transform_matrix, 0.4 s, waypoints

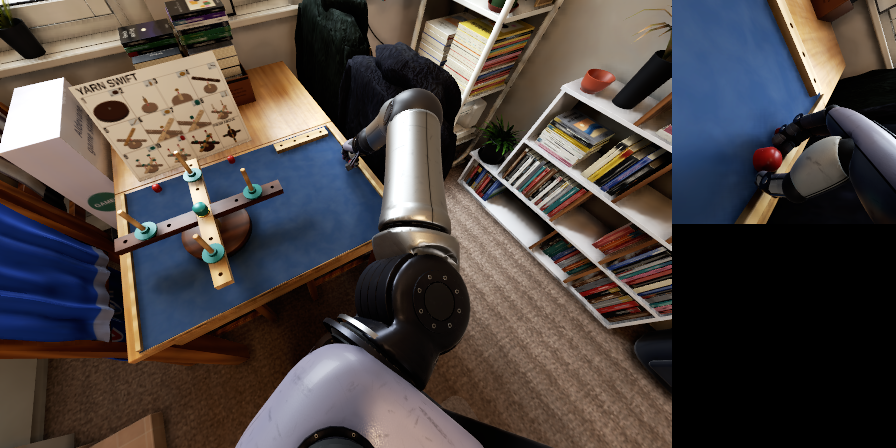R 445 -591 30, -4 -17 -98, 96 -28 1, 30, tips 13 18 104, 20 61 105, 5 61 105, -8 34 56. Base. Head -52 59. Camera 90 -54 668, 32 -40 -86, -78 -62 0
matrix: 0.277 0.960 -0.041 0.445 0.944 -0.280 -0.172 -0.591 -0.177 0.009 -0.984 0.030; gripper: 0.030; thumb: 0.013 0.018 0.104; index: 0.020 0.061 0.105; middle: 0.005 0.061 0.105; ring: -0.008 0.034 0.056
base: 0.000 0.000 0.000
head: -0.902 1.033

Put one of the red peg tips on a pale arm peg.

matrix: 0.274 0.960 -0.056 0.444 0.946 -0.279 -0.164 -0.591 -0.173 -0.008 -0.985 0.025; gripper: 0.017; thumb: 0.013 0.025 0.104; index: 0.020 0.051 0.106; middle: 0.005 0.053 0.105
head: -0.902 1.031
